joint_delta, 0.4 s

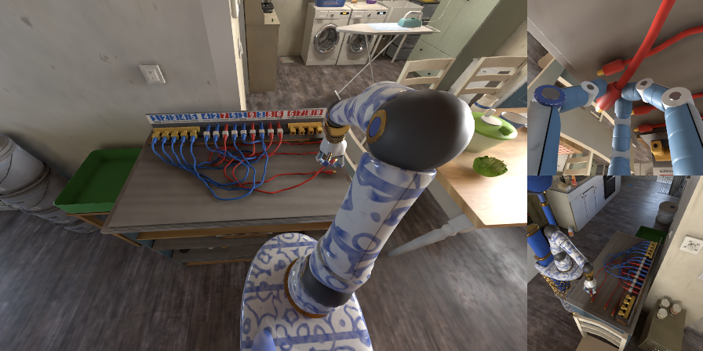R joints 27 15 14 111 -19 47 -31, 473 -159 106, 9 -21 -97, 87 48 -2, 11, tips 0 -17 145, 11 9 141, 1 10 140. Torso joints 495. Base. Head -4 53. Camera 14 146 651, 60 -4 -80, -7 -100 0

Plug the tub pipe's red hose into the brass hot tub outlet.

R528503587482543473184529t500539469i463477460m529473460 B500500500
